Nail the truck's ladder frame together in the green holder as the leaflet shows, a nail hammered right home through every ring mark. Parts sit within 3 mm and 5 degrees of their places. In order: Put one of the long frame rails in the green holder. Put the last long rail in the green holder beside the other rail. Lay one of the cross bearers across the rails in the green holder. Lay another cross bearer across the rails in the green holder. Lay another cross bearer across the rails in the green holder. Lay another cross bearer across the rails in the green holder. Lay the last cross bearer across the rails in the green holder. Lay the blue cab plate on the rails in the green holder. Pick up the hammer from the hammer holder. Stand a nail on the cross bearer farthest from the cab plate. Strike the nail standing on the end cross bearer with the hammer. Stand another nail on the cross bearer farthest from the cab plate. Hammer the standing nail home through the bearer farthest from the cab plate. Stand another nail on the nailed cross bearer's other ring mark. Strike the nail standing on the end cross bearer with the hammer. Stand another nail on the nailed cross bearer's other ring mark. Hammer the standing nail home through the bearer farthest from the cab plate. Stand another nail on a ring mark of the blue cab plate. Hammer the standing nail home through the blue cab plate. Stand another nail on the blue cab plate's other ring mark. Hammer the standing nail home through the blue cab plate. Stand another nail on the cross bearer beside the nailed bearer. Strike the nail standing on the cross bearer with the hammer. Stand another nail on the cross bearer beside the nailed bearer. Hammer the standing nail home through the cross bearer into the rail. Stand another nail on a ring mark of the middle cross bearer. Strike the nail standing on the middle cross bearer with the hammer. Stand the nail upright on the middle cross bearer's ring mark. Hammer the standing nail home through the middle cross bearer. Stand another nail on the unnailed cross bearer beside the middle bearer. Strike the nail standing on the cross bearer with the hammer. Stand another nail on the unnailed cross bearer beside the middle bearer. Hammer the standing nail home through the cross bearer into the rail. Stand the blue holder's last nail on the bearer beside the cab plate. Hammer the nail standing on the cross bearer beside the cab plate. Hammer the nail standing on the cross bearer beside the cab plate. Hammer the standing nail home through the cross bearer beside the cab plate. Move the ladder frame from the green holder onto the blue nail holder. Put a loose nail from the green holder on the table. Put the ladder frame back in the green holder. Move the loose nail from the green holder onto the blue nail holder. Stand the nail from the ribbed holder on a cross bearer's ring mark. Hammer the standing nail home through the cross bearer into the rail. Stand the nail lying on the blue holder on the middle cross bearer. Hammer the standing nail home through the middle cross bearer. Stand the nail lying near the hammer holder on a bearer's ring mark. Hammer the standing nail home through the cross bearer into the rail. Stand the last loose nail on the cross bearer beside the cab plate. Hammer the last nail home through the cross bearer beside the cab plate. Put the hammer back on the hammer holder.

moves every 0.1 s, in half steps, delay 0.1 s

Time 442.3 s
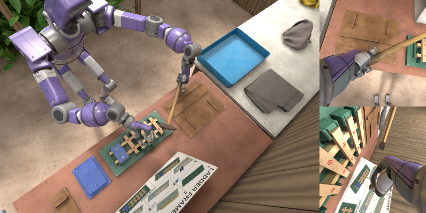C565 R503714298529541413595500532000t517540607i519550608m506545564r490542558e398718338 L534721390427567488433432530000t564403578i522461564m505459552r488460546e505685460

R504504521494494495500
R512508540489486493500
R516514556485480490500
R520516571483476488500
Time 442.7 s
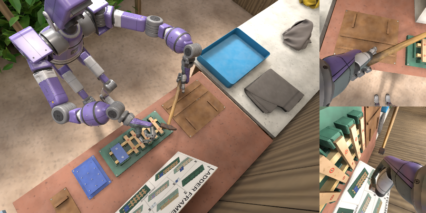C565 R505715305538533414592498540000t517540607i519550608m506545564r490542558e396722339 L534721390427567488433432530000t564403578i522461564m505459552r488460546e505685460

R520518577481474486500
R520518573481476486500
R525524563485478490500
R531526544489484493500
